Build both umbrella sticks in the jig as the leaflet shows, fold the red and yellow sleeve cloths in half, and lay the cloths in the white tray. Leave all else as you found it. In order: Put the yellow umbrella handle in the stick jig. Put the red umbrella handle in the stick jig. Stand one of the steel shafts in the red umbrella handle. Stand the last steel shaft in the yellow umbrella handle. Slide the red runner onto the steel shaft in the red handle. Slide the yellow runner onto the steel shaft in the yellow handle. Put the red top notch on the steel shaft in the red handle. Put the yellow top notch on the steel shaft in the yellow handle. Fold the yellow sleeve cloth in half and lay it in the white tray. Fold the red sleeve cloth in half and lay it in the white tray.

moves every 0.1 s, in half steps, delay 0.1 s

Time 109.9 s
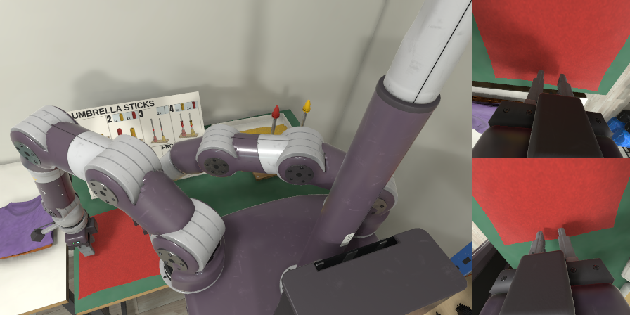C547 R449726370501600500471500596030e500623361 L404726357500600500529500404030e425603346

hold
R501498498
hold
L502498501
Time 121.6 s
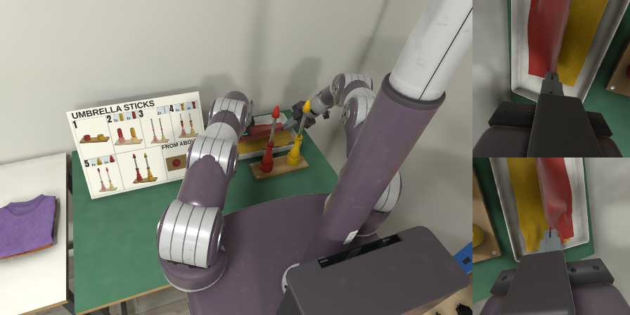C547 R563719489449583523472459586002e586626423 L519721474506593537530534411002e503631395

R512520462501504490500 L505522460492500498500
R511514468504504489500 L503518465
R506506481 L501510477
L497504489
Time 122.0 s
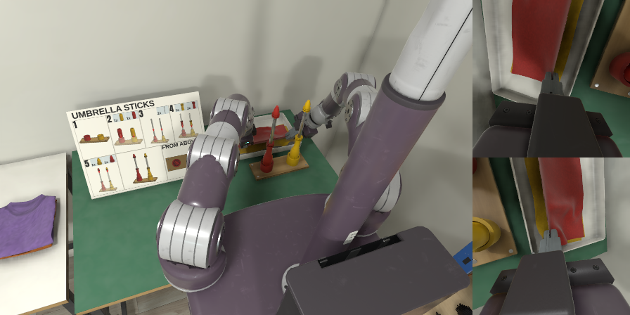C547 R566724481454585525471459587002e586624421 L521726467508594532530528409002e504629394

hold
R501498498
Re499490510
R499496496
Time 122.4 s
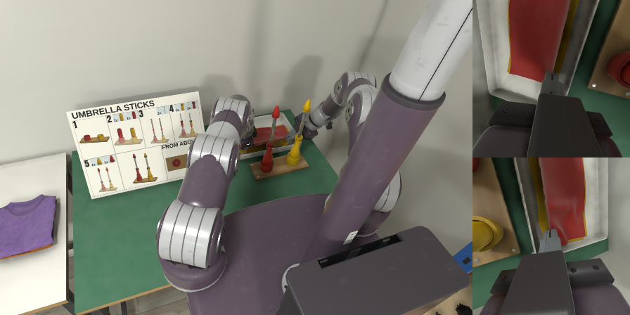C547 R566724481455586525471459587002e586623420 L522727466508594532530528409002e504629394

R501496492 L497498491
R504494489 L497498489
R504494487 L497500489
R504496489 L497500489
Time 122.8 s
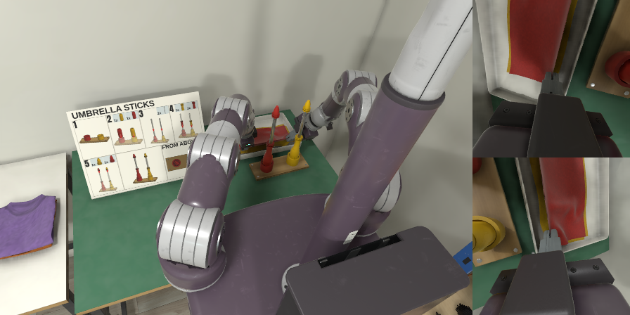C547 R566724479455586526471459586002e586622421 L522726465508594532530528409002e504628394

hold
R499496496
hold
hold
R501496498501502498522 L496500494497500501522
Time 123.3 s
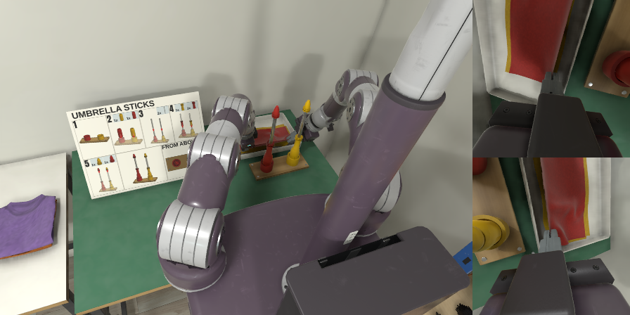C547 R567724478455586525471459586002e586621420 L522727465508594532530528409002e504628394

hold
R497498495498500499500 L497498497
hold
R497498497
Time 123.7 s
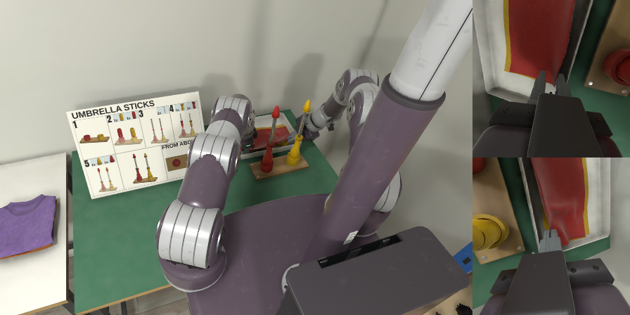C547 R567724478456586526471459587002e586621420 L522727464508595531530527408024e504628394

hold
R498492499 L498494499
R496472505498502499500 L496472505502502501500
R494450513495506496500 L494448513
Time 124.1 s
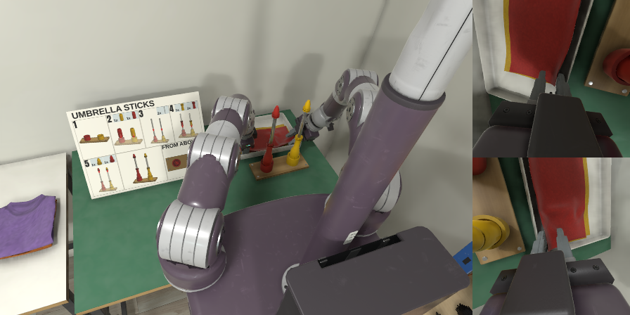C547 R567724478456586525471460587024e586621420 L522727464508595531530527408024e504628394

R492432518490506491500 L491430516500502500500
R490422518488504486500 L489420515499502502500
R487418515492506479500 L487418513502500507500
R487420513497508470500 L489418509504496512500
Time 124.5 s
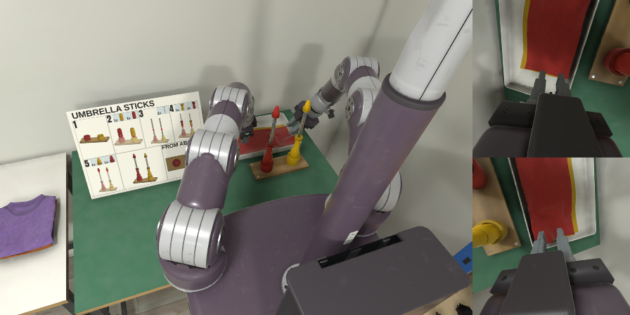C547 R565711482462590521472467590024e583611420 L520713468508595531528528408024e503619393

R488418511502510467500 L489416509509494518500
R486416510506510468500 L487414506511492523500
R486408510506506475500 L487406506515494524500
R487400508505504485500 L487400506517496520500
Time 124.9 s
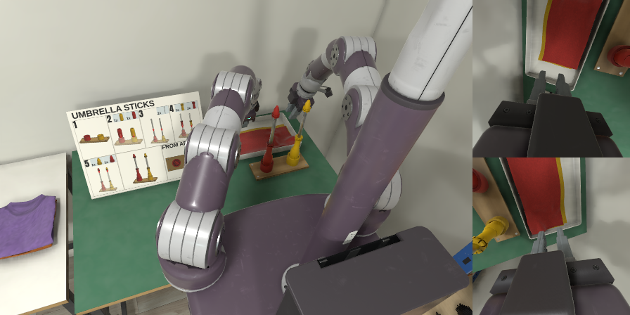C547 R563694484484596524472472592024e574596416 L518696470495593537528537411024e505608390

R488396504504502493500 L491396503518496514500
R490396499507500498500 L492396499516498508500
R492398493512500502500 L494398494511500504500
R493396489515500505500 L495400490508500502500
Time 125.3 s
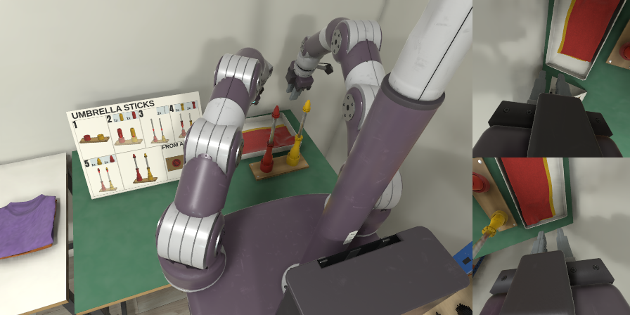C547 R561673486492595529472470591024e571584409 L516674472485586548525551417024e506594384

R496398488515500505500 L496400486508500502500
R498400487513500504500 L498400487511500504500
R496402486513500504500 L499402485515500505500
R496408486515500505500 L499410485515498507500
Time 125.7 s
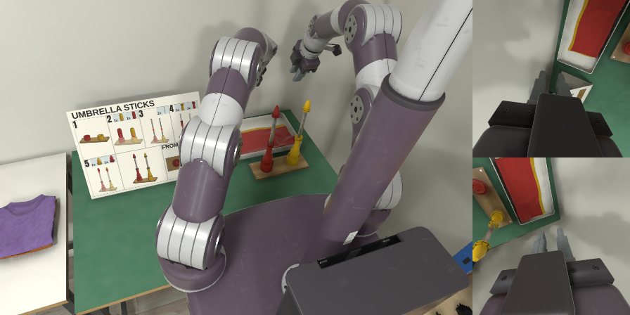C547 R560651483489591540473459587024e572572397 L515653470484582555524557421024e505581375

R497426489517500506500 L497428489511498504500
R499450491513500504500 L498452493506500502500
R499476496508500502500 L499476496
R498492499
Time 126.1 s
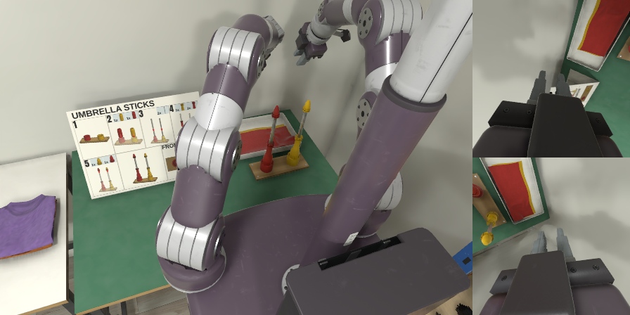C547 R560636481485586550475448582024e573564388 L515637467481577561523564427024e504574369

L499498497
hold
hold
hold
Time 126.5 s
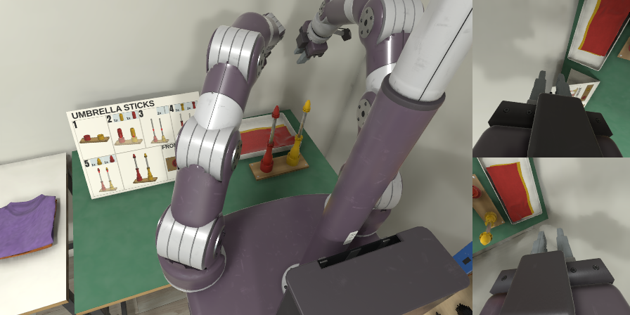C547 R560635482485585551475447581024e573564387 L515637467481577561522564426024e504574368

R497496495 L497498495
R496496494 L496498494
hold
hold
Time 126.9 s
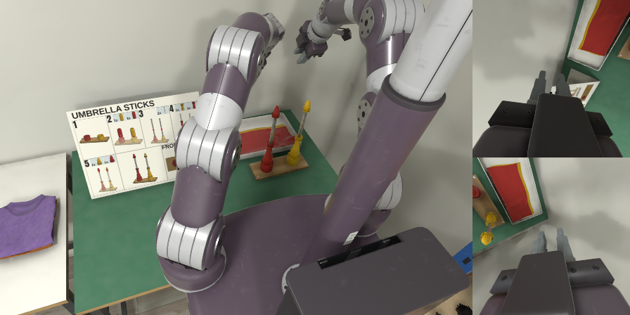C547 R560635481485585551475447581024e573564387 L515636467481577561522564426024e504574368

hold
hold
hold
hold
